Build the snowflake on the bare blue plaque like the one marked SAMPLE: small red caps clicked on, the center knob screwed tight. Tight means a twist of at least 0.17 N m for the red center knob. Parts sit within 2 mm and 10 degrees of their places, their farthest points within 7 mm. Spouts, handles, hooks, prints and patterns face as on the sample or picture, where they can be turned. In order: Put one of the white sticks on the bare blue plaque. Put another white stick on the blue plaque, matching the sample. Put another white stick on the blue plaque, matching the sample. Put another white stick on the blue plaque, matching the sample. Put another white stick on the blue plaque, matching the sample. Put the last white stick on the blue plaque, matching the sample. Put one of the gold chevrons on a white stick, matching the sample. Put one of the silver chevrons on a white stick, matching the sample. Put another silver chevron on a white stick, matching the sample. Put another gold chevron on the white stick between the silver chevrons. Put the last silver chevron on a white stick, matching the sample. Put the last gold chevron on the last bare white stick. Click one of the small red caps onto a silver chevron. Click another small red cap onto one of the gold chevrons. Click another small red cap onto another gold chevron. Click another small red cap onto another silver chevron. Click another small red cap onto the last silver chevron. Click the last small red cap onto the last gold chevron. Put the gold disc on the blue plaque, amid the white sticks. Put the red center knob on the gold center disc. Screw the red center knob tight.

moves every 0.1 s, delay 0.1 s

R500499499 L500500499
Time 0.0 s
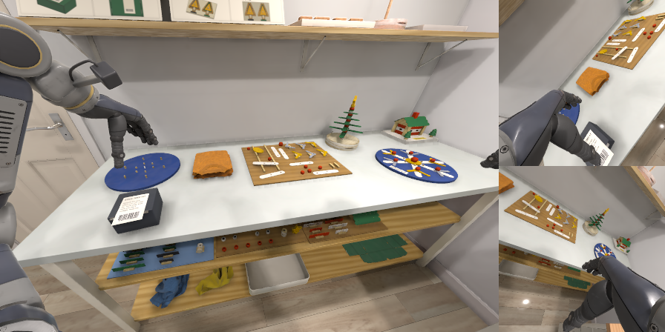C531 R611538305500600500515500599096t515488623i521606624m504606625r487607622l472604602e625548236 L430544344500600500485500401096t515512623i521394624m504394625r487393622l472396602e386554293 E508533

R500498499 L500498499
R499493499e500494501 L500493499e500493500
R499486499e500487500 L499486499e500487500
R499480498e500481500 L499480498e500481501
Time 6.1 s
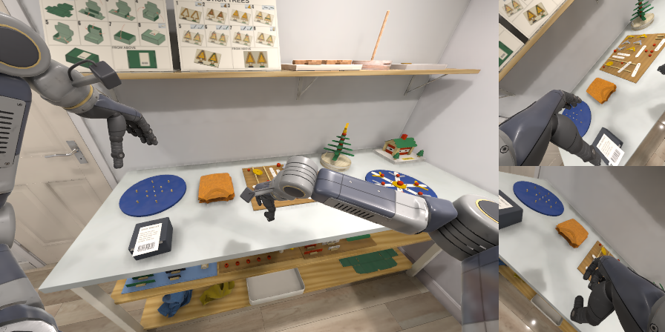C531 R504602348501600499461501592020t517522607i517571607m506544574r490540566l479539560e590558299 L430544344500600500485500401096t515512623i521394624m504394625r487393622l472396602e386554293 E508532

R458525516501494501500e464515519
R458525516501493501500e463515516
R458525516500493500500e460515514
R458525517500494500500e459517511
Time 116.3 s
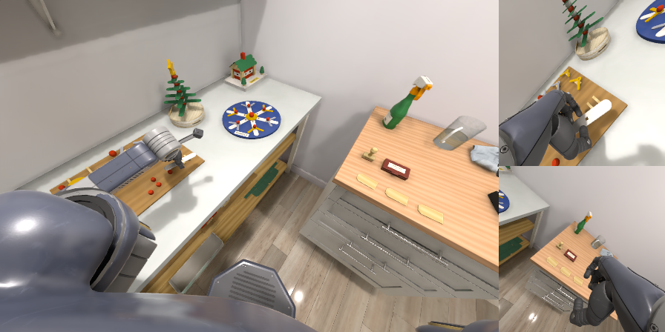C552 R596556285500600500559500581025t517519607i516575607m506544574r490540566l479539560e625550218 L433627354500600499551499414009t517471607i518436608m506456564r490458557l478459552e385587283 E516553

L527499498500519500500
L527499499500519499500
L527499499500519499500
L527499499500519500500e500494509
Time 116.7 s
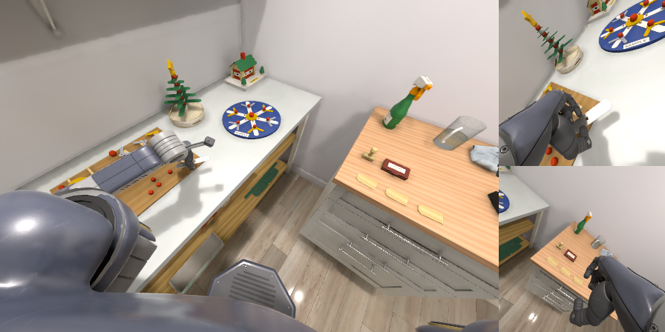C552 R596556285500600500559500581025t517519607i516575607m506544574r490540566l479539560e624550218 L445627354500600500525500403009t517471607i518436608m506456564r490458557l478459552e386587286 E516553

L527498499500519500500
L528498499500519499500
L527497499500519499500
L525497499500518500500
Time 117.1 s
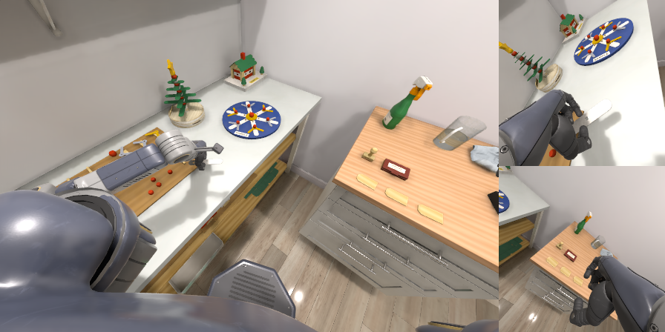C552 R596556285500600500559500581025t517519607i516575607m506544574r490540566l479539560e624550218 L457626354500600499496499400009t517471607i518436608m506456564r490458557l478459552e387584291 E516553

L523497499501516500500e503493512
L518497499501512499500
L512498499500508499500
L506499499500505500500
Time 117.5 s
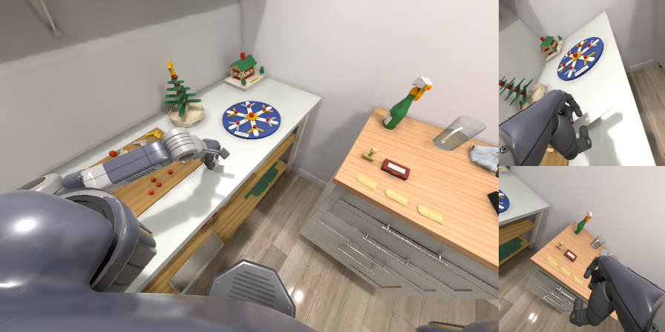C552 R596556285500600500559500581025t517519607i516575607m506544574r490540566l479539560e624550218 L466625354500600500474500403009t517471607i518436608m506456564r490458557l478459552e388582295 E516553

L502499499500502500500
hold
hold
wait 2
L499500499
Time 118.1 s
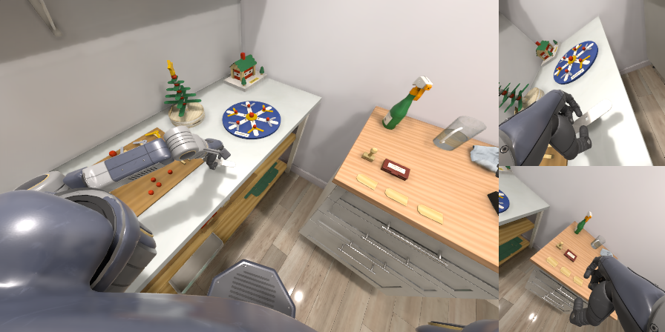C552 R596556285500600500559500581025t517519607i516575607m506544574r490540566l479539560e624550218 L467625354500600499472499404009t517471607i518436608m506456564r490458557l478459552e388582295 E516553

hold
L499500499
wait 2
B497501505
B487503519
B475506537
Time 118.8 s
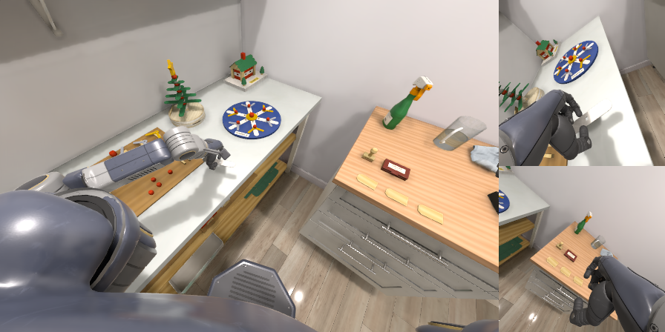C552 R595557285500600500559500581025t517519607i516575607m506544574r490540566l479539560e623550217 L467625353500600499472499404009t517471607i518436608m506456564r490458557l478459552e386582292 E516553

B465507550
B462508553
B466507547
B477505533
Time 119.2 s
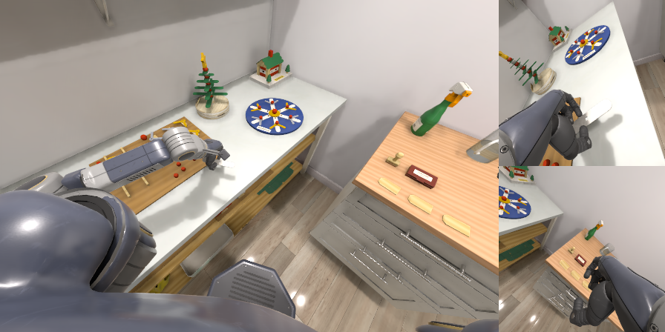C552 R596556284500600500559499580025t517519607i516575607m506544574r490540566l479539560e625550218 L467625353500600500472500404009t517471607i518436608m506456564r490458557l478459552e387582292 E516553

B490503516
B496508514
B493519527
B486531544
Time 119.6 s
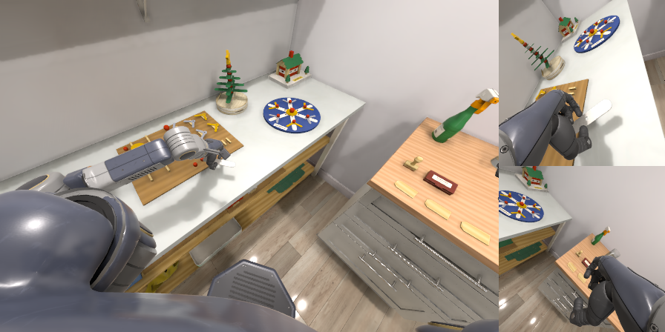C552 R595557285499600500559500581025t517519607i516575607m506544574r490540566l479539560e621550220 L466625354499600499472499404009t517471607i518436608m506456564r490458557l478459552e383582293 E516553

B482538553
B482538552
B485530541
B492516522
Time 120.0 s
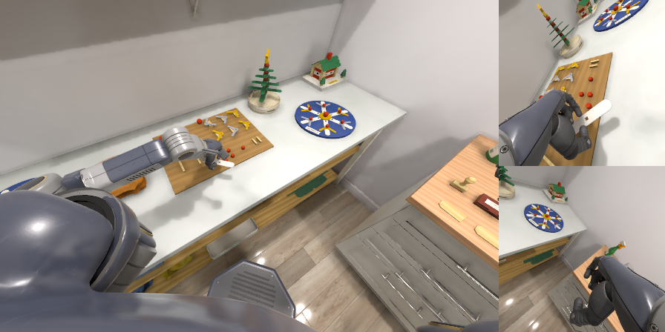C552 R596556285501600500559499581025t517519607i516575607m506544574r490540566l479539560e626550219 L467625353501600500472500404009t517471607i518436608m506456564r490458557l478459552e388582293 E516553

hold
hold
hold
hold
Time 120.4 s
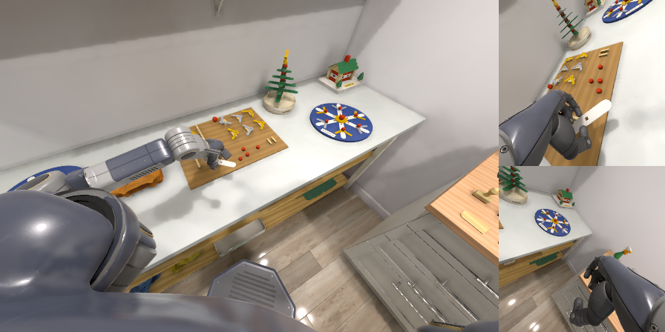C552 R596557285499600500559500580025t517519607i516575607m506544574r490540566l479539560e623550217 L467625354500600499471499404009t517471607i518436608m506456564r490458557l478459552e387582295 E516553

hold
hold
hold
hold
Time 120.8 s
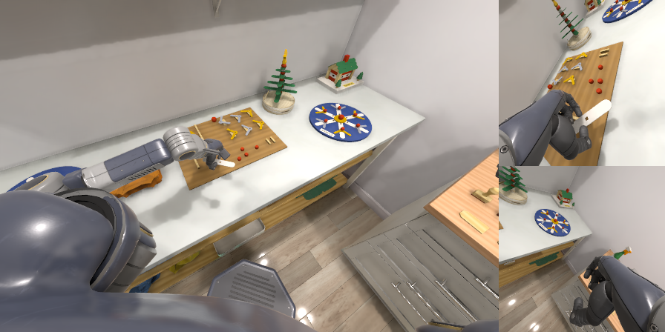C552 R596556285500600500559500580025t517519607i516575607m506544574r490540566l479539560e625550218 L467625354500600499472500404009t517471607i518436608m506456564r490458557l478459552e389582295 E516553

hold
L499499499
L494499500500498500500
L488499502500496500500
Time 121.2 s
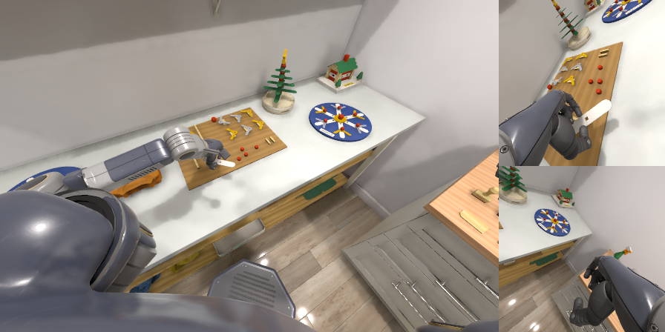C552 R596557285500600500559500581025t517519607i516575607m506544574r490540566l479539560e624550218 L466625354500600499472499404009t517471607i518436608m506456564r490458557l478459552e387582294 E516553

L477498505500492500500
L468497508500488500500
L460496511500485500500e491497482
L455496512500484500500e491496481
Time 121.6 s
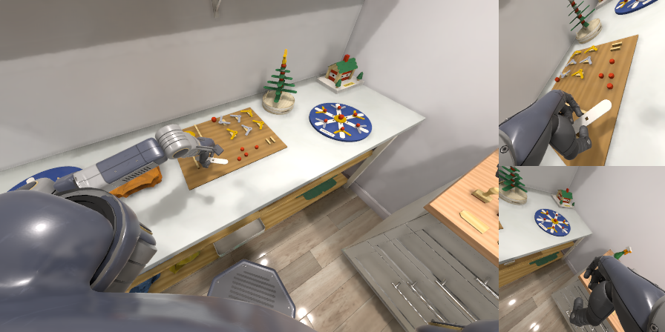C552 R596556285500600500559500581025t517519607i516575607m506544574r490540566l479539560e624550218 L456624357500600499486499401009t517471607i518436608m506456564r490458557l478459552e384582288 E516553

L452495512501483500500e492495482
L452495512501483500500e493496483
L452496512500483501500e495496488
L453496512500483501500e497496492
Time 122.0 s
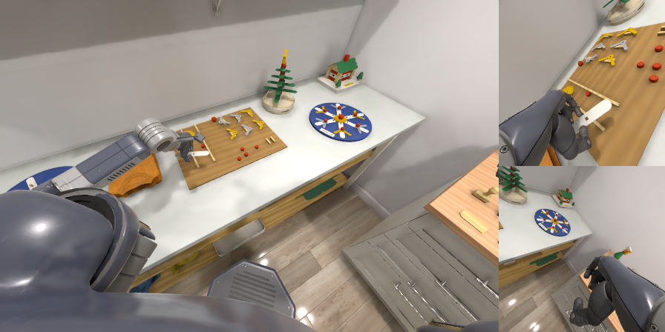C552 R596556285500600500559500581025t517519607i516575607m506544574r490540566l479539560e625550218 L435623363501600500511500401009t517471607i518436608m506456564r490458557l478459552e381580280 E516553

L454496512500483500500e497497493
L453496512500483500500e498497495
L452496511500483501500e498496497
L452496509500482501500e498496498
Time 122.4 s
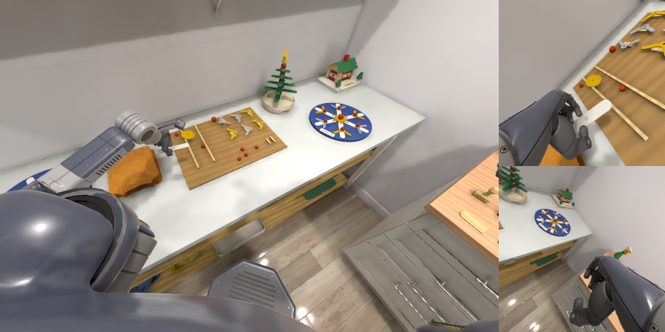C552 R596556285500600500559500581025t517519607i516575607m506544574r490540566l479539560e625550218 L415621368500600499536499407009t517471607i518436608m506456564r490458557l478459552e380579278 E516553

L450497505501482500500e498497495
L449499501501483500500e498498492
L447501496500484501500e498499491
L446502493500484501500e498499491
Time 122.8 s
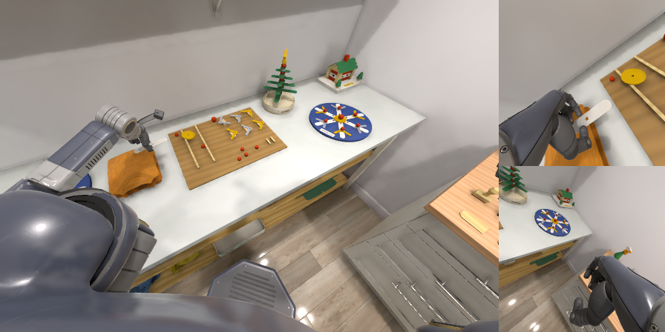C552 R596557285500600500559500581025t517519607i516575607m506544574r490540566l479539560e625550218 L393621370501600500559499420009t517471607i518436608m506456564r490458557l478459552e379578275 E516553

L445502492500483501500e498499492
L446502492500483500500e499499495
L446502492501483500500e499498498
L445502492501483501500e499496501
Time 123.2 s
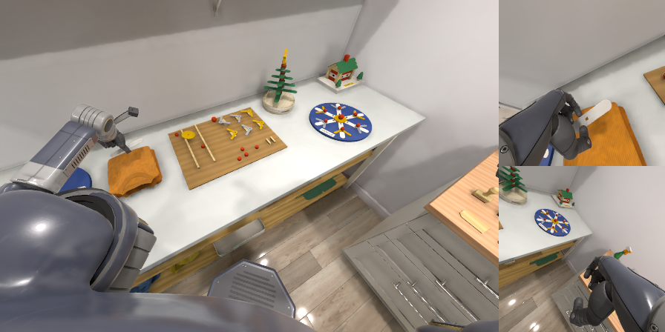C552 R596556285500600500559500581025t517519607i516575607m506544574r490540566l479539560e625550218 L369622368501600499578499437009t517471607i518436608m506456564r490458557l478459552e379577272 E516553

L445503491500483501500e500497505
L446503491500484501500e500496507
L448505488500485501500
L450507484500487500500
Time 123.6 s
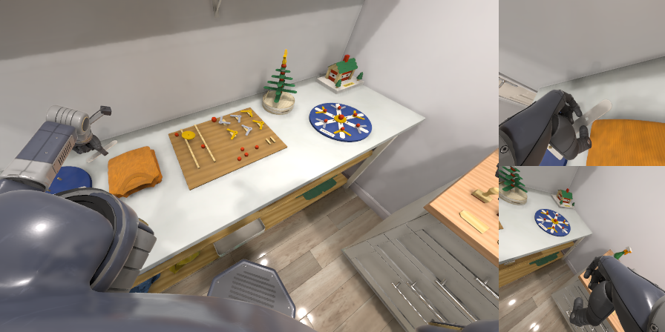C552 R596556285500600500559500581025t517519607i516575607m506544574r490540566l479539560e625550218 L344623364500600500591500458009t517471607i518436608m506456564r490458557l478459552e379575275 E516553

L454512478501490500500
L456515473501493501500
L457517470500494501500e500503492
L458517469500495501500e500502494
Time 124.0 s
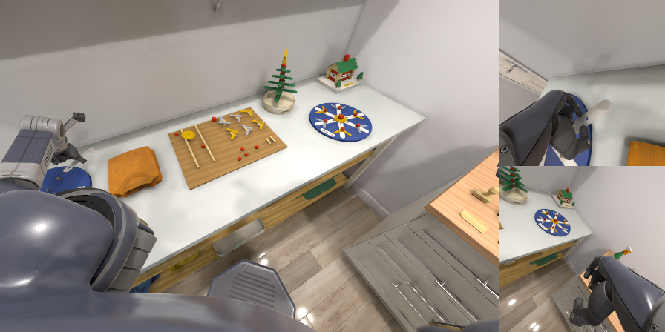C552 R596556285500600500559500581025t517519607i516575607m506544574r490540566l479539560e625550218 L324629355501600500596500471009t517471607i518436608m506456564r490458557l478459552e379577273 E516553

L463515472500495501500e501503497
L469513476500496500500e501503502
L478510483500497500500e501501503
L487506489
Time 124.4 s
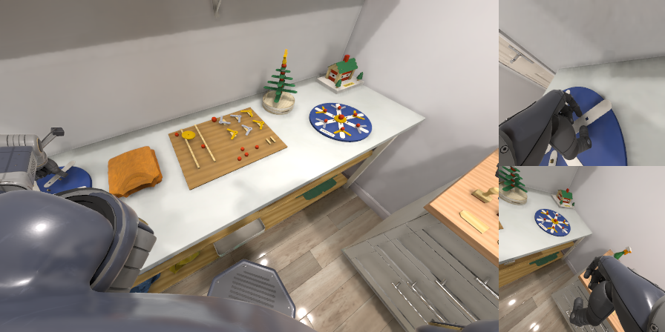C552 R596556285500600500559500581025t517519607i516575607m506544574r490540566l479539560e625550218 L309636344501600499598499478009t517471607i518436608m506456564r490458557l478459552e380578273 E516553

L494501495
hold
hold
hold
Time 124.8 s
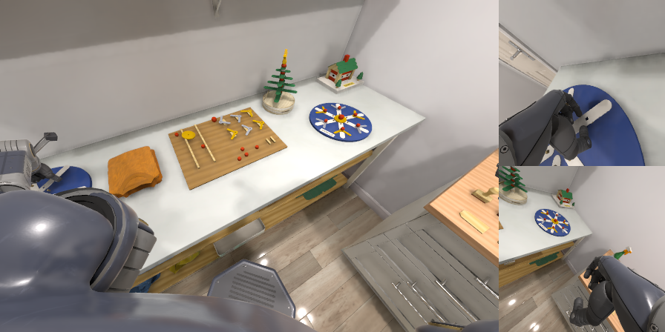C552 R596556285500600500559500581025t517519607i516575607m506544574r490540566l479539560e625550218 L306637342500600500598500479009t517471607i518436608m506456564r490458557l478459552e380578274 E516553

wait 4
L501498498
hold
hold
Lt501497499
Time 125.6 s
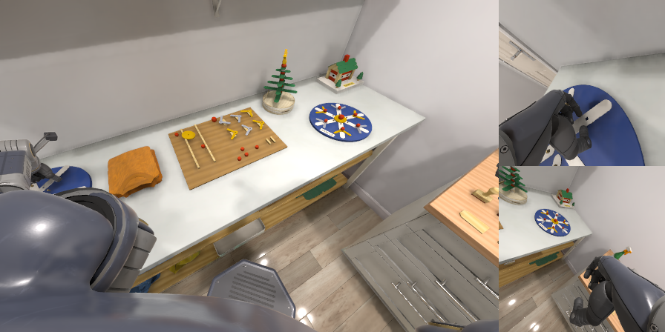C552 R596556285500600500559500581025t517519607i516575607m506544574r490540566l479539560e625550218 L306637342500600500598500479009t517471607i518436608m506456564r490458557l478459552e380578273 E516553

L500500499
hold
L501501499
L501502499
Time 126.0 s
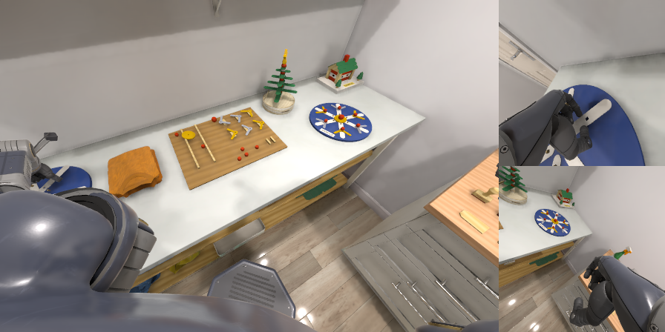C552 R596556285500600500559500581025t517519607i516575607m506544574r490540566l479539560e625550218 L306638342500600500598500479010t518471607i518437608m506456564r490458557l478459552e380578273 E516553

L500504499501500501500
L500506499
L500507498
L501506499
